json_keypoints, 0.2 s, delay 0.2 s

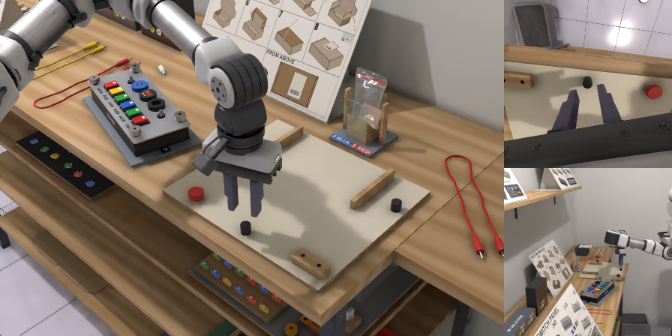R 539 -270 67, 0 1 -100, -29 96 1, 29. Base. Camera -36 -823 736, 59 54 -60, 66 -75 -4
{"arm": {"points": [539.8, -271.5, 187.5, 546.6, -293.8, 67.2, 532.3, -246.6, 67.8]}, "base": [0.0, 0.0, 0.000]}

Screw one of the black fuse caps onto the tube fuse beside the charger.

{"arm": {"points": [538.9, -271.6, 153.0, 546.1, -294.0, 32.8, 531.8, -246.8, 33.2]}}
